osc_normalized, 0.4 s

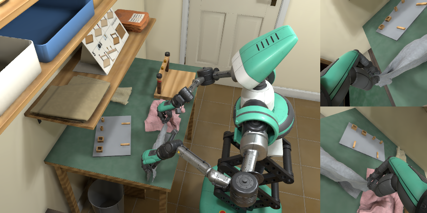R 493 37 129, 2 1 -100, 100 0 2, 0, tips 16 34 124, 24 45 124, 5 45 124, -13 47 121, -27 49 109. L 484 335 120, 2 0 -100, -100 2 -2, 0, tips 15 -34 124, 23 -47 124, 4 -48 126, -12 -47 122, -28 -49 110. Base. Camera 238 1164 1286, 17 -72 -67, -97 -24 0

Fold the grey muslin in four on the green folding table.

[0.108, -0.002, -0.090, 0.000, 0.000, 0.000, 1.00, 0.000, 0.000, 0.000, 0.000, 0.000, 0.000, 0.000, 0.000, 0.000, 0.000, 0.000, 0.000, 0.000, 0.000, 0.000, 0.068, 0.003, -0.121, 0.000, 0.000, 0.000, 1.00, 0.000, 0.000, 0.000, 0.000, 0.000, 0.000, 0.000, 0.000, 0.000, 0.000, 0.000, 0.000, 0.000, 0.000, 0.000, 0.000, 0.000, 0.000]
